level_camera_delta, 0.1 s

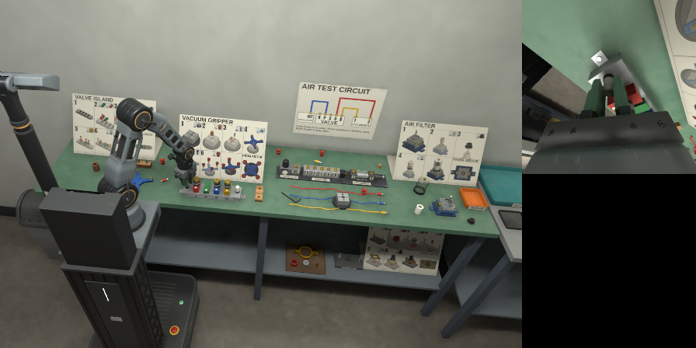R -275 1257 1272, 0 100 0, 50 1 86, 17. Base. Camera 1323, 4 68 73, 100 -5 0

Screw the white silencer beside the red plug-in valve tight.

R500500500499557499492 B500500500
